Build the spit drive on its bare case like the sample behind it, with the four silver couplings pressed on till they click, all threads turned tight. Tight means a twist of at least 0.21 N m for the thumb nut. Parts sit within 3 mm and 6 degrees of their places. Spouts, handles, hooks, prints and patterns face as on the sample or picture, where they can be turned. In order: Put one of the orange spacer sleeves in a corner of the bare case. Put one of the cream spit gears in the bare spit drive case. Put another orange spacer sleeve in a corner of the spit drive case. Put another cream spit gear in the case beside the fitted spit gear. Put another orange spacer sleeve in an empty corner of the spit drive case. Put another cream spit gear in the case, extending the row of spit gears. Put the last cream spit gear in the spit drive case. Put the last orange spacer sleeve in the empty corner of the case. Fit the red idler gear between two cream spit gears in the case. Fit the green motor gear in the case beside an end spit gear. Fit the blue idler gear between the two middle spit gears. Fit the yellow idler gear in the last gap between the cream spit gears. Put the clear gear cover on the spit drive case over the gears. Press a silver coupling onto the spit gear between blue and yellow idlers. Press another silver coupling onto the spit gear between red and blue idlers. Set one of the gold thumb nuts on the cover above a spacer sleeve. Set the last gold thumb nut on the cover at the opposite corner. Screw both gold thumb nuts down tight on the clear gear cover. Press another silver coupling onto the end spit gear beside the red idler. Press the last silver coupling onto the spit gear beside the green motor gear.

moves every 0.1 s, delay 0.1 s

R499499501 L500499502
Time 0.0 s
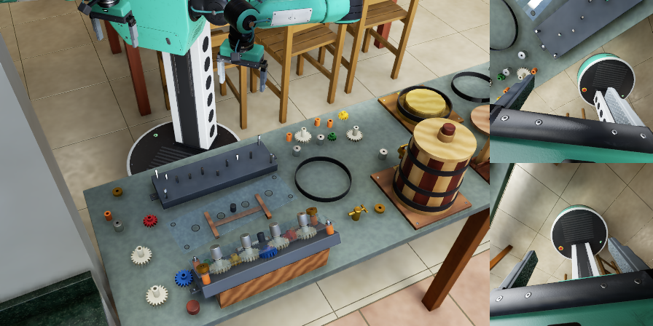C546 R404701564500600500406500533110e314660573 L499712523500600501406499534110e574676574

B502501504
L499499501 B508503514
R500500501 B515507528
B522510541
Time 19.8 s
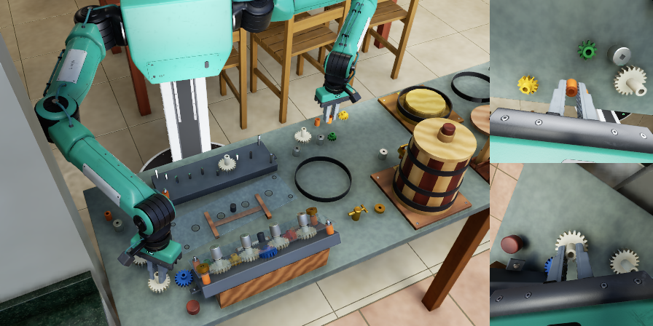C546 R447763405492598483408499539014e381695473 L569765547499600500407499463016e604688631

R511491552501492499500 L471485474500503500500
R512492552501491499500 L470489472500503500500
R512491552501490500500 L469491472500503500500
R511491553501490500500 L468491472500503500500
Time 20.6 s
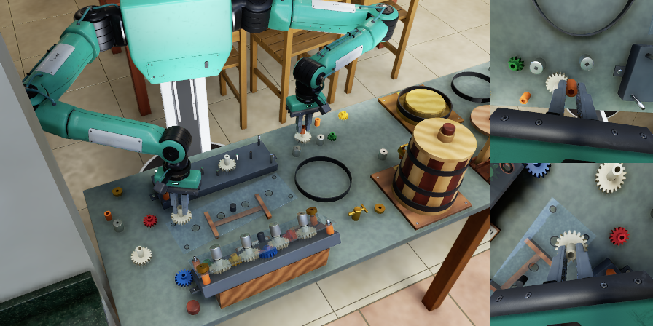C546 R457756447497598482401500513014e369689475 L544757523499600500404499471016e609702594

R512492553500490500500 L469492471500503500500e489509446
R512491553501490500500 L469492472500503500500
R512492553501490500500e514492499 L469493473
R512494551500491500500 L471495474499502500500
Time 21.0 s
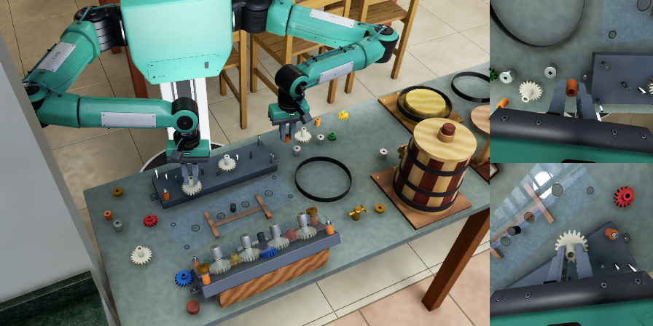C546 R463753470500598482400500497014e371687475 L530754511499600501403499475016e604707570

R510497548501492500500 L475498478499503500500
R507502536501493499500 L482502485
R504507522500494499500 L489506491500502500500
R502505510500496500500 L495504496
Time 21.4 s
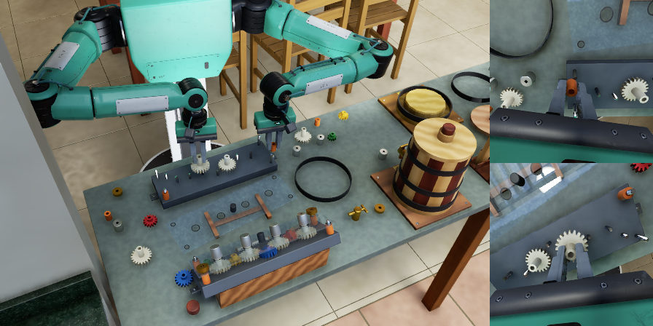C546 R467753489503598482401500485014e378685474 L520755502499600500402499479016e597710554

L498501500
hold
R499499501
hold
hold
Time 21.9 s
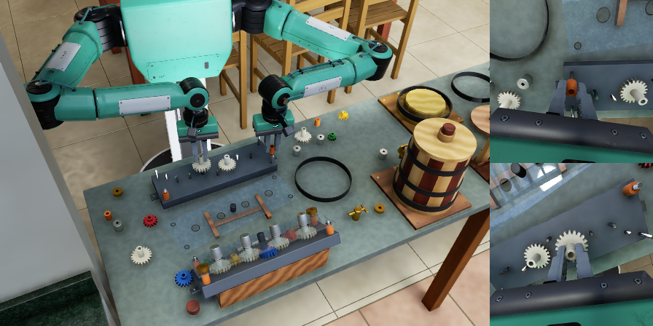C546 R468754490503598483401500483014e379685474 L520755501499600500402499479016e597710554

R499501500 L499501500
R499503500 L498503500
R499504501 L498503500
R499504501 L499504500
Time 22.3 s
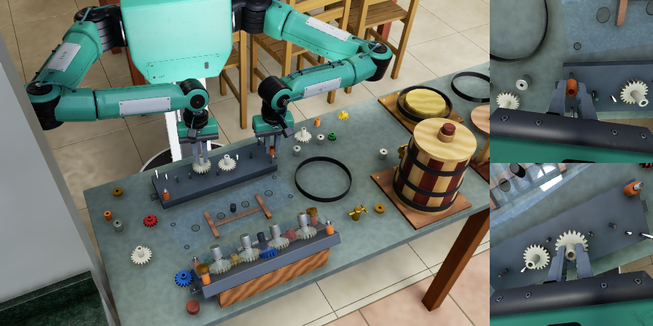C546 R468755489503598483401500483014e379686474 L520757501499600500402499479016e597711553

R499504501 L499507501
R499506501 L499509501
R499509501 L499512501
R499512501 L499514500
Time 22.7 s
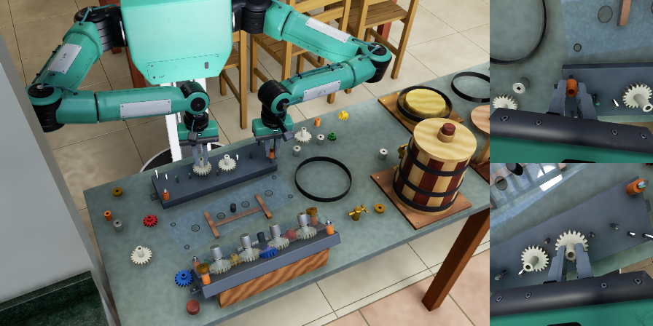C546 R468758489503598483401500483014e379687474 L520760501499600500402499479016e597712554

R499512501 L499514500
R499511501 L499513501
R499506501 L499507501
R499501501
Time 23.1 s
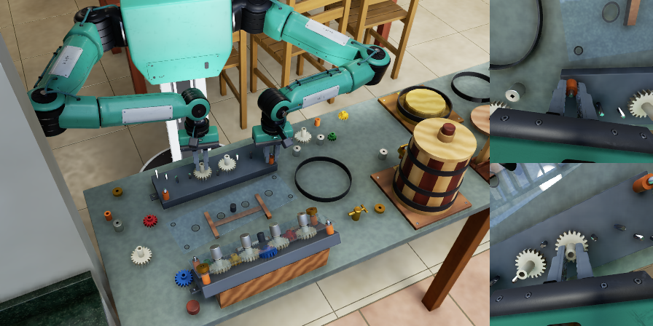C546 R468763490503598483401500483014e380691474 L519766501499600500402499479016e596715555

hold
hold
R499500500500500500515 L499499500500500500515
hold
R499500501 L499499501
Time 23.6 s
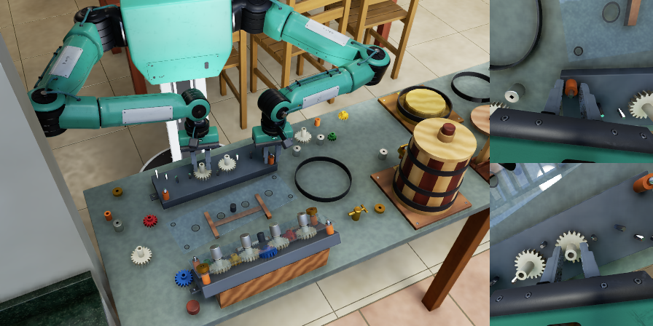C546 R468763489503598483401500483029e380691474 L519766501498600500402499479031e596716555

hold
R499493501 L499494501e500495499
R499483501 L499486501e501490498
R496474495500501500500 L502476504e502489500
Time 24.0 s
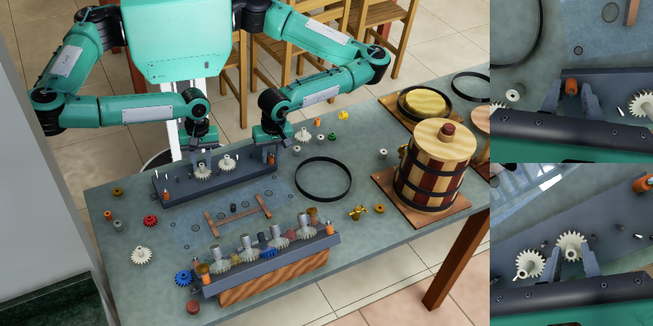C546 R468760489503598483401500483029e379689474 L520764501498600500402499479031e597713554

R491468486500503500500 L506469510e505488506
R484473474500505500500 L513473519
R478488463500506500500 L521487529
R475499456500507500500 L527499536
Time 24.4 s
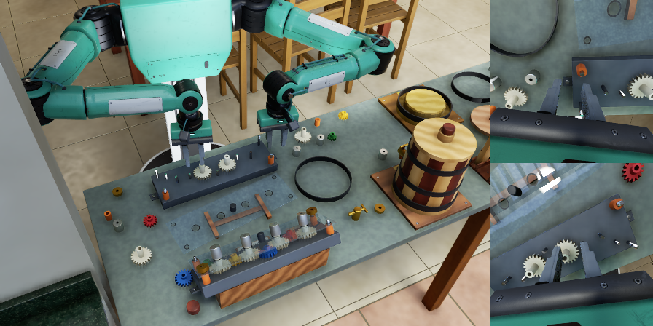C546 R461750478501598483401500490029e370684475 L526754509499600500402499479031e602708564

R474505454500508500500 L528505537
R474507455500509500500 L528507537
R474507455500509500500 L528508537
R474507455499509500500 L528509537500499500500
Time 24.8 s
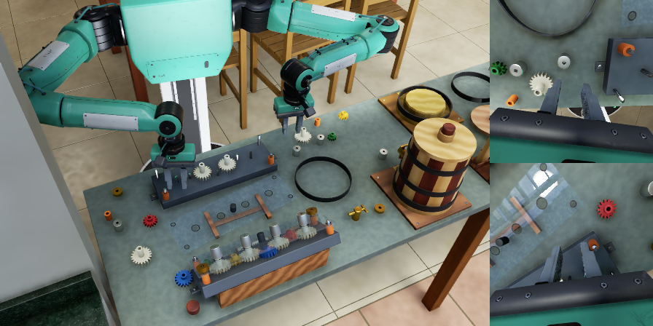C546 R450753458499599484400500503029e360686477 L539757525499600500402499479031e608704588

R475507455499509500500 L528509537
R475506455500509500500 L528508536
R474506455500509500500 L528508536
R475508457499509500500 L526510535
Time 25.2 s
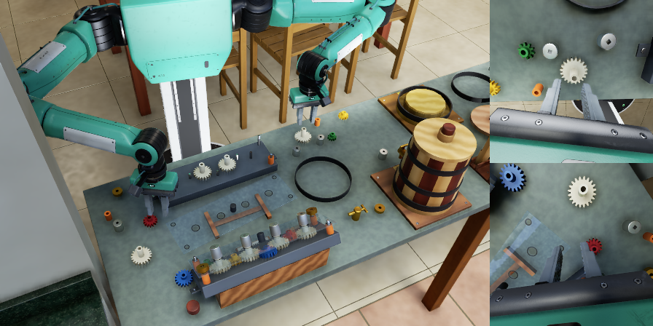C546 R440756440497599484401499515029e356689479 L551761539499600500402499478031e609698609

R476511460499508500500e500503500 L524511532
R481512467499507500500e503504499 L519512525
R488511478499506500500 L512512516
R493510490500504500500 L506509508
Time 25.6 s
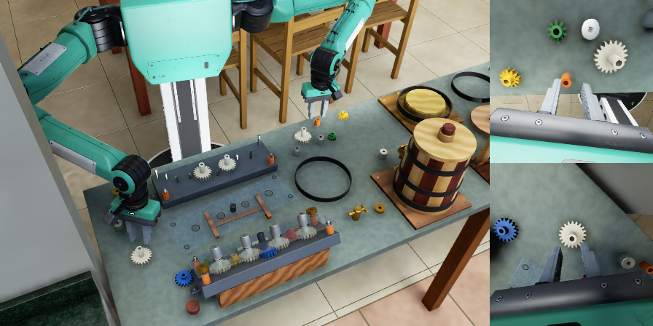C546 R431761424495599484404500527029e355691479 L561766551499600500402499479031e605689631

R497504497
R499500500
hold
hold
R499507501 L499505500
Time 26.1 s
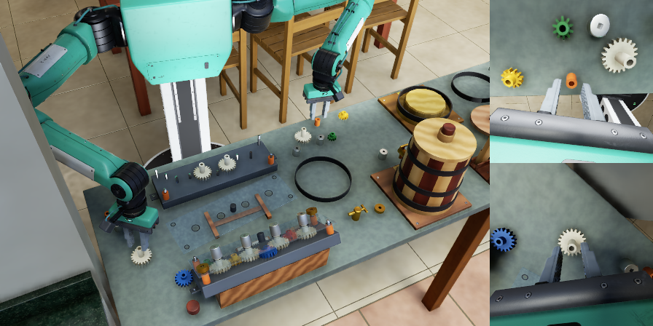C546 R430763422495599484404499529029e356692478 L562768552499600500402499479031e604688633

R499514502 L499511500
R500516501 L499512500
R500514501499501500500 L499510500
R499508501 L499505501
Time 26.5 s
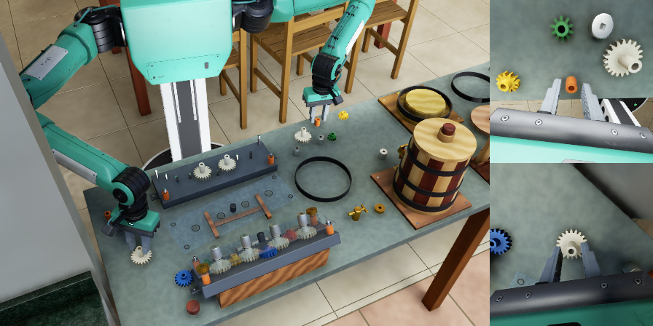C546 R430768422495599484404499529029e356695478 L562772552499600500402499479031e604688631

R499502501500500500500
hold
L499499501
R499499501500500500471 L499499501500500499469
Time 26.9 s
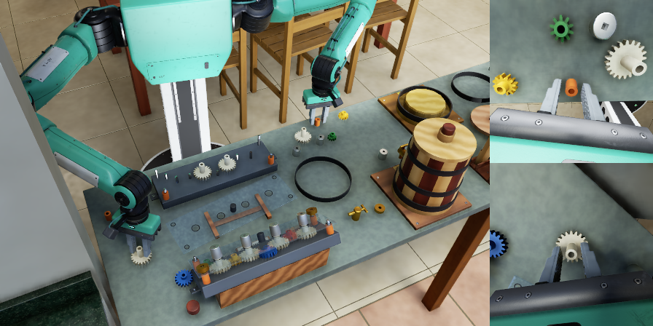C546 R430770422494599484405499530029e356696478 L562773552499600500402499479031e605689630

hold
L499499501500500500500
hold
hold
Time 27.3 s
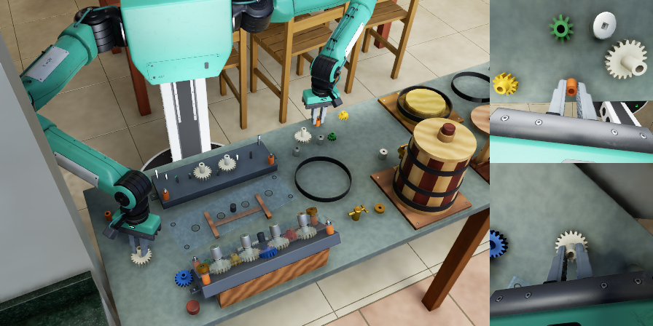C546 R430770422494599484405499530014e356696478 L562773552500600500402500479016e605689630

hold
R499498501 L499497500
R499489501 L499489500
R500478503500499500500 L498479499
R503469513500496500500 L493471489
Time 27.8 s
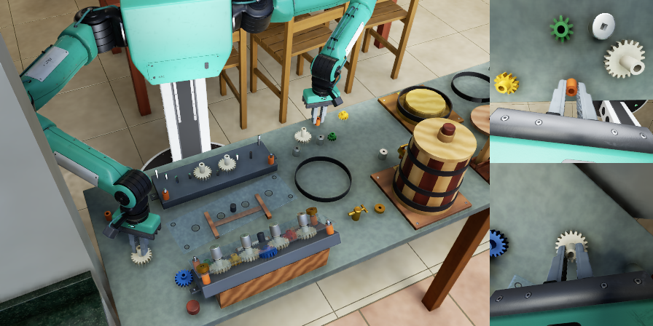C546 R430767422494599484405499530014e356694478 L562770552500600500402500479016e604688632

R506466526500494500500 L486469477
R510473537500492500500 L481476466
R513481545500490500500 L477484459e513525439
R514485548500489500500 L472488458e508523432
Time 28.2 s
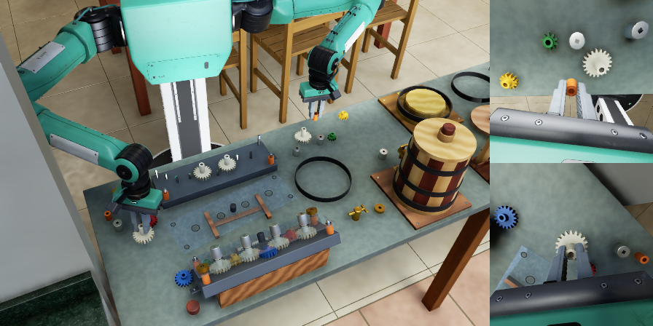C546 R434756433496598483402499521014e353689480 L557760543500600500402500478016e607694621

R514486549501488500500 L468489461e503520433
R514487550501488500500 L462490468e498518435
R514487550501488499500 L456490476e493515436
R515489550501488500500 L452491485
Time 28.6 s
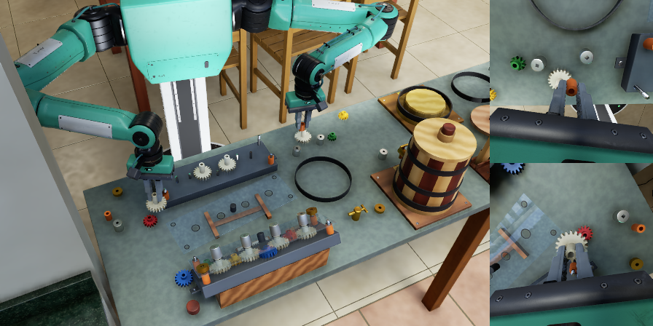C546 R441749456499598482400499502014e351683481 L540755524499600500402499478016e608704584

R515491549500488500500 L450491492500501500500
R514501546500488500500 L451494497
R511512540501489500500 L455497499
R507518525501491500500 L467502500
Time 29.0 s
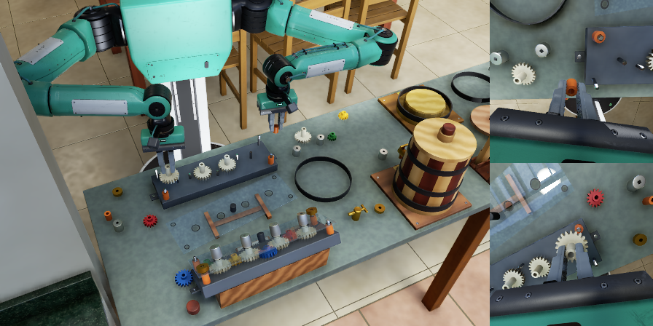C546 R447747475502598482401499485014e355682479 L521752521499600500402500479016e602708565

R503517511500493499500 L479506500
R501510504500496499500 L490505501
R499502502500498500500
hold
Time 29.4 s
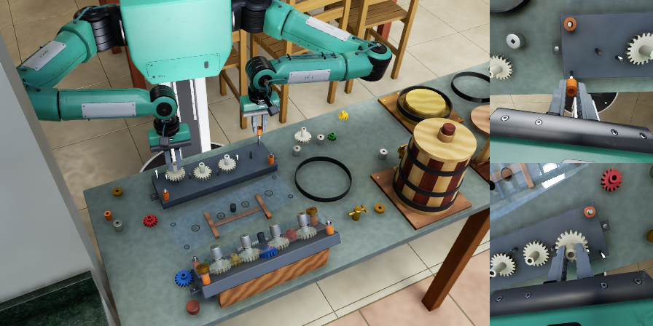C546 R449754481504598483403500475014e357686478 L511754521499600501402499479016e597712554

hold
hold
hold
R500500500
L500500501
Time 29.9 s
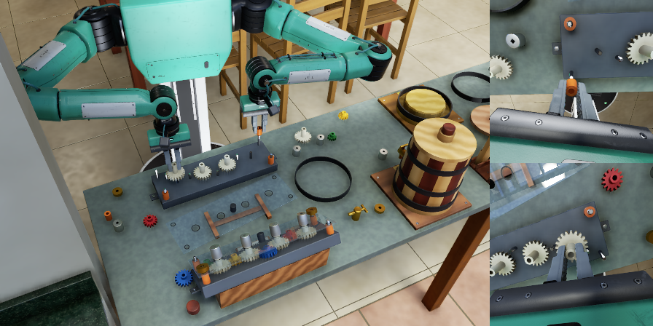C546 R449754481504599483403500474014e357686478 L511754521499600501402499479016e597712555

hold
hold
hold
R500501501 L499501501
R500503501 L499503501499500500500
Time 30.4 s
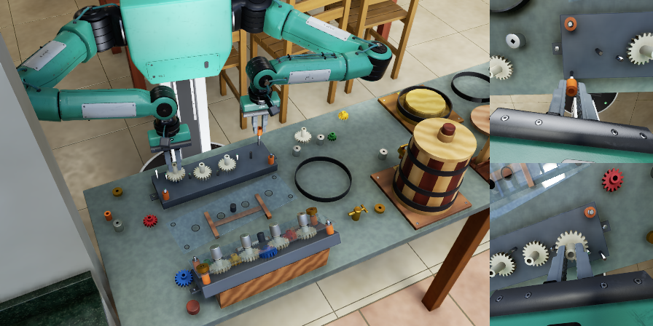C546 R450754481504599483403500474014e357687478 L511754521499600501402499479016e597712555

R500503501500501500500 L499504501
R499503501 L499505501
R499504501 L499508501
R499506501 L499511501
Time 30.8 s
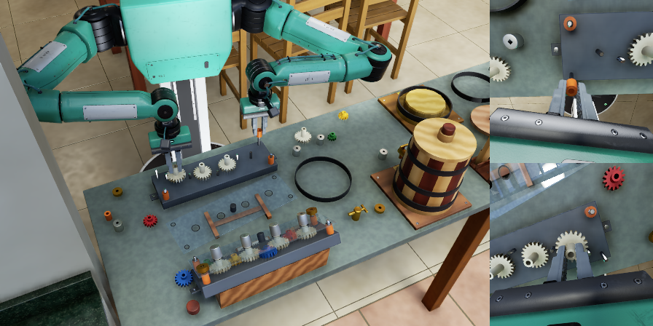C546 R450756481504599483403500475014e357687478 L511757521499600500402499479016e597713555

R500509501 L500514500e501504503
R500511501 L500515500
R499512500 L500515501
R499511500 L499514501
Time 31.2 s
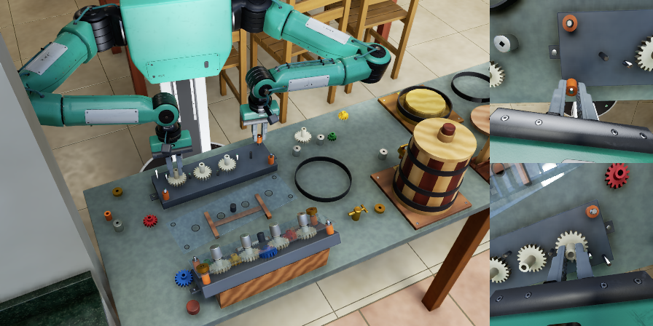C546 R450760481504599483403500475014e358690478 L511763521499600500402499479016e597715556

R499506501 L499508501
hold
hold
R500500501500500500517 L500500501500500500515
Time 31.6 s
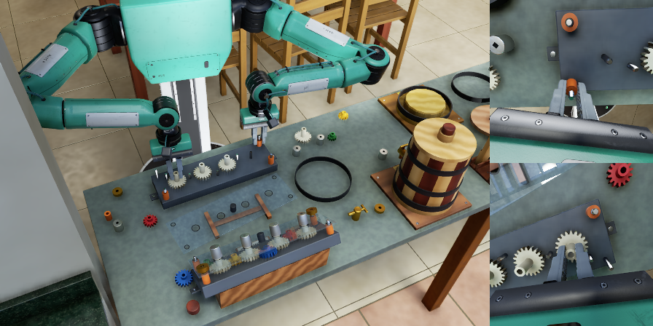C546 R450763481504599483403500475014e358692478 L511766521499600500402499479016e597717557

hold
hold
hold
hold
